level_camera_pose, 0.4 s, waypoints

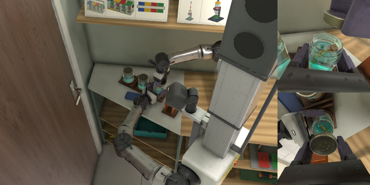R 94 1392 1152, 0 100 -1, 61 0 80, 65. L 78 1479 1161, 67 9 74, 74 0 -67, 72. Base. Camera 1540, -2 79 61, 100 3 0
R523848538500600499561500580065 L519870540567509574574500433072 B500500500

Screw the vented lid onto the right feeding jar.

R520856541500600500563500577055 L520870540567509574574500433059
